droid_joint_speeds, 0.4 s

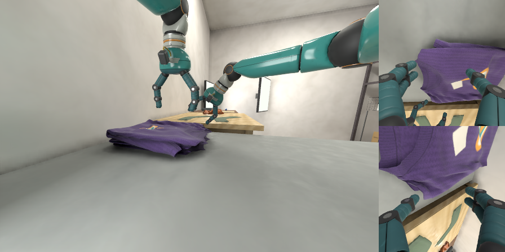R joints 88 82 -58 79 96 -48 -26, 703 -380 113, 61 25 -75, 52 59 62, 90, tips 0 -54 146, 12 53 147, -12 53 147. L joints 142 5 -98 41 -61 81 107, 544 -190 165, 13 -5 -99, 71 71 6, 96, tips 0 57 146, 12 -57 147, -12 -56 147. Torso joints 386. Base. Head -28 10. Camera 178 -44 167, 87 -46 -17, -47 -88 0

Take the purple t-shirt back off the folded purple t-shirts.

[0.24, -0.17, -0.12, -0.15, -0.23, -0.40, 0.06, 0.34, 0.000, 0.007, -0.002, 0.000, -0.004, 0.000, 0.000, -0.002, 0.000, -0.05, -0.04, -0.01, -0.01, -0.03, -0.10, 0.00, 0.31, 0.000, 0.003, -0.001, 0.000, 0.011, 0.000, 0.000, 0.003, -0.001, 0.000, 0.000, 0.000, 0.000, 0.00, 0.00]
